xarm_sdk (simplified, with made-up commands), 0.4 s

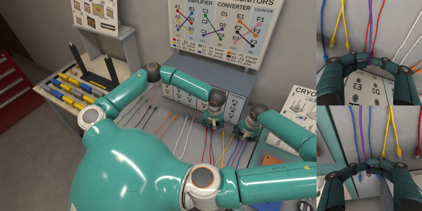R 488 -269 43, 12 9 -99, 0 100 9, 1, tips 0 -13 131, 12 2 130, -12 9 131. L 453 -116 69, 11 5 -99, -42 91 0, 4, tips 0 11 130, 12 -9 131, -12 -11 131. Base. Camera -114 -277 868, 51 44 -74, 56 -82 -10
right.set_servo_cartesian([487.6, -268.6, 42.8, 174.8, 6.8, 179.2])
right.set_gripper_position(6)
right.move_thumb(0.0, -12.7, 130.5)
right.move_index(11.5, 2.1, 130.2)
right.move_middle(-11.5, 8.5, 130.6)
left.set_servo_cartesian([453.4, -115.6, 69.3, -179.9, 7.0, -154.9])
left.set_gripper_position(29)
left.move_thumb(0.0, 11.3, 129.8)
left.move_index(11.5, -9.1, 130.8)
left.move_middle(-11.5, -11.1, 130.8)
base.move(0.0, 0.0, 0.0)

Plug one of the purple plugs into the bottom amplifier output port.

right.set_servo_cartesian([486.6, -252.8, 122.5, 175.3, 6.9, 179.2])
right.set_gripper_position(0)
right.move_thumb(0.0, 2.7, 119.9)
right.move_index(11.5, -8.2, 123.6)
right.move_middle(-11.5, -4.5, 123.6)
left.set_servo_cartesian([455.6, -96.2, 136.3, -179.9, 7.0, -155.7])
left.set_gripper_position(0)
left.move_thumb(0.0, -2.6, 118.9)
left.move_index(11.5, -0.1, 125.8)
left.move_middle(-11.5, 0.3, 124.1)
